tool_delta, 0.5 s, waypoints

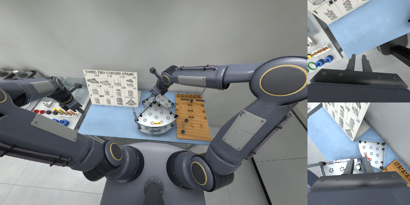R 3 513 408, -32 91 27, 64 0 77, 28. L -446 554 304, 0 100 0, 82 0 -57, 20. Base. Camera 785, 0 84 55, 100 0 0

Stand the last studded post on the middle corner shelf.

R494509418499500502500 L500500500500500500500 B500500500
